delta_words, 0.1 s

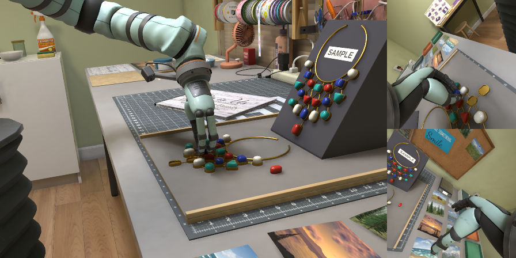R 23 -39 451, 0 100 0, 100 0 -10, 81, tips 13 -10 103, 18 89 104, 3 90 105. L -2 240 657, 1 100 0, -33 0 94, 8, tips 13 -29 105, 18 -50 105, 3 -49 106. Camera 286, -2 30 95, 100 7 0

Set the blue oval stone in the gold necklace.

R right 0 L left 16 down 4 away 13 tipaway 0 close 8t501494498i500503499m500502499
